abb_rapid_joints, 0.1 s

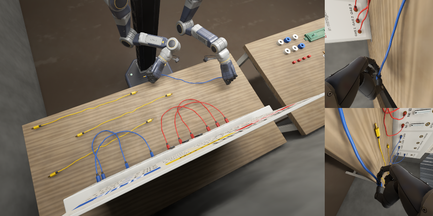R joints -106 10 61 100 -69 -115 22, 307 -156 41, -31 -70 -64, 93 -35 -7, 0, tips 16 36 105, 24 57 108, 7 44 63, -10 41 56, -22 41 51. L joints -15 3 25 105 -11 -52 -55, 513 337 51, 32 70 -64, -88 46 7, 2, tips 17 -34 107, 22 -58 109, 7 -45 62, -10 -42 56, -22 -42 51. Torso joints 573. Base. Camera 742 -316 868, -24 20 -95, 39 92 9
T_ROB_R: MoveAbsJ [-106.3,10.3,61.2,100.4,-68.8,-115.5,22.0], vmax, fine, tool0;
T_ROB_R: g_MoveTo 0.2;
T_ROB_R: Set_thumb [15.6,35.5,105.3];
T_ROB_R: Set_index [24.4,57.4,108.2];
T_ROB_R: Set_middle [6.5,43.9,62.6];
T_ROB_R: Set_ring [-10.2,41.2,56.0];
T_ROB_R: Set_little [-21.7,41.2,50.9];
T_ROB_L: MoveAbsJ [-15.1,2.9,25.0,105.2,-11.3,-52.0,-55.1], vmax, fine, tool0;
T_ROB_L: g_MoveTo 2.1;
T_ROB_L: Set_thumb [17.5,-34.1,106.6];
T_ROB_L: Set_index [21.6,-57.7,108.6];
T_ROB_L: Set_middle [6.6,-44.6,61.9];
T_ROB_L: Set_ring [-10.1,-42.1,55.5];
T_ROB_L: Set_little [-21.9,-41.7,50.9];
Set_torso [573.2];
Set_base [0.0,0.0,0.0];

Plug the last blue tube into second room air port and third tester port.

T_ROB_R: MoveAbsJ [-105.8,10.7,61.0,100.0,-69.1,-115.2,21.8], vmax, fine, tool0;
T_ROB_R: g_MoveTo 0.0;
T_ROB_R: Set_thumb [18.8,46.5,98.7];
T_ROB_R: Set_index [20.7,44.8,100.0];
T_ROB_R: Set_middle [6.6,45.6,61.9];
T_ROB_R: Set_ring [-10.2,43.2,56.1];
T_ROB_R: Set_little [-21.7,42.2,50.9];
T_ROB_L: MoveAbsJ [-14.6,-0.2,25.3,109.7,-6.7,-53.4,-58.8], vmax, fine, tool0;
T_ROB_L: g_MoveTo 0.0;
T_ROB_L: Set_thumb [19.5,-50.6,96.6];
T_ROB_L: Set_index [21.6,-41.7,97.6];
T_ROB_L: Set_middle [6.6,-44.7,61.7];
T_ROB_L: Set_ring [-10.3,-42.3,55.4];
T_ROB_L: Set_little [-21.4,-41.4,51.1];
Set_base [0.2,0.0,0.0];
